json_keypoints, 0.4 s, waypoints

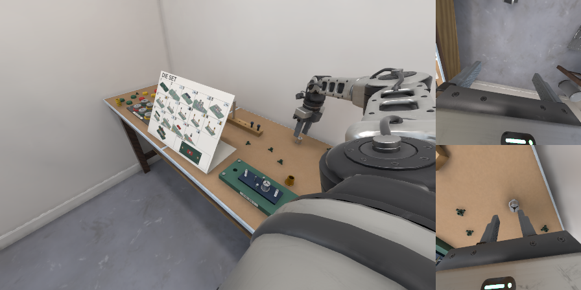R 243 -731 848, 0 1 -100, -35 -94 -1, 40. L 449 187 1144, 0 0 -100, 0 100 0, 110. Base. Head -46 40. Camera 99 -61 1267, 53 -55 -64, -72 -70 0
{"right": {"points": [242.9, -732.9, 968.2, 253.4, -703.2, 848.6, 232.3, -759.4, 847.8]}, "left": {"points": [449.2, 187.3, 1264.0, 449.2, 252.2, 1143.9, 449.4, 122.2, 1144.0]}, "base": [0.0, 0.0, 0.000], "head": [-0.800, 0.700]}

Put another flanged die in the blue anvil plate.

{"right": {"points": [241.9, -747.5, 953.4, 253.0, -719.5, 833.4, 230.5, -775.2, 833.3]}, "left": {"points": [449.2, 187.5, 1263.9, 449.1, 252.4, 1143.9, 449.4, 122.4, 1144.0]}, "base": [-0.2, 0.0, 0.000], "head": [-0.799, 0.700]}
